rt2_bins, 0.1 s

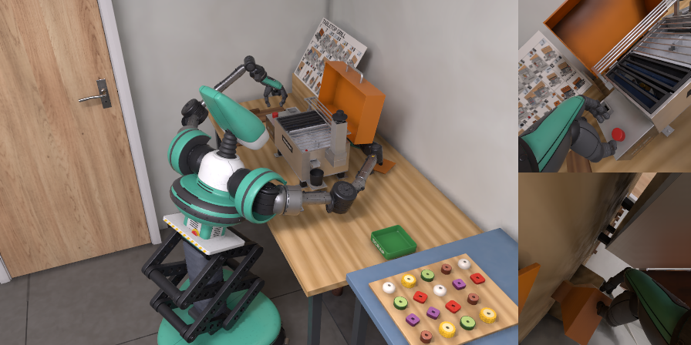R 805 -105 94, 88 47 -10, -48 88 0, 23, tips 17 39 122, 22 77 129, 6 78 124, -10 40 62, -21 39 56. L 607 219 210, -2 -2 -100, -82 58 1, 41, tips 15 -19 124, 24 -74 126, 7 -75 125, -10 -40 66, -22 -39 60. Base. Camera -807 -1211 1265, 55 60 -58, 72 -69 -4

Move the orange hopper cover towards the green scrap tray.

0 128 128 128 128 128 128 255 128 127 129 128 128 128 128 128 128 128 128 127 128 128 128 128 128 128 128 128 128 147 128 128 128 128 128 128 128 128 128 128 128 128 128 128 128 128 128 128
